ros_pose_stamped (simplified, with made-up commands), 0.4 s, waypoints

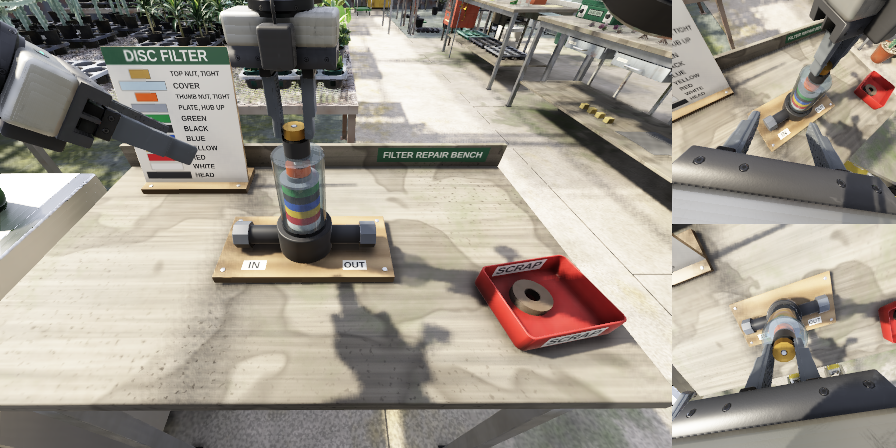R 468 54 236, 0 0 -100, -7 -100 0, 28. L 412 188 246, 50 -50 -71, -70 -71 0, 65. Base. Head 0 43. Camera 123 0 391, 73 0 -69, 0 -100 0
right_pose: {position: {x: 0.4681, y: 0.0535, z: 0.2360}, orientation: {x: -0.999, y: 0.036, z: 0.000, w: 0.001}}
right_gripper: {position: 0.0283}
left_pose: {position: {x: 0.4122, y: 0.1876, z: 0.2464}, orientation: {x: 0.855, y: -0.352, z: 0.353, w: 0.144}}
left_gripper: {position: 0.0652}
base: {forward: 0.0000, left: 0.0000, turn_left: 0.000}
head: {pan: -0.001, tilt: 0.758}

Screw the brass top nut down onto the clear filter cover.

right_pose: {position: {x: 0.4680, y: 0.0537, z: 0.2361}, orientation: {x: -0.982, y: 0.189, z: -0.001, w: 0.001}}
right_gripper: {position: 0.0200}
left_pose: {position: {x: 0.4116, y: 0.1868, z: 0.2460}, orientation: {x: 0.857, y: -0.350, z: 0.350, w: 0.144}}
